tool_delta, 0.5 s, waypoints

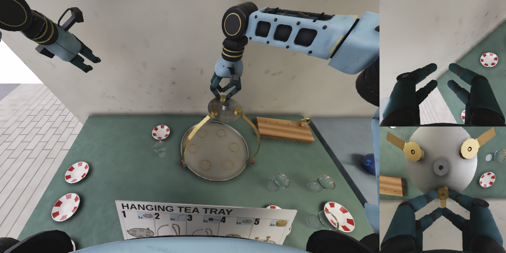R 122 336 417, -1 100 1, -100 -1 1, 16, tips 18 -16 129, 19 17 130, -19 4 126, -19 -6 127. L -326 226 450, 0 77 64, 71 45 -54, 21, tips 19 18 131, 19 -18 131, -19 -18 131, -19 18 131. Base. Head 0 52. Camera 635, 0 79 61, 100 0 0

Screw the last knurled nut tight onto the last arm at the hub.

R500498500500500513485t500523488i500462477m500477483r500524483 L500500500500500500501t500500500i500499500m500499500r500500500 B500500500
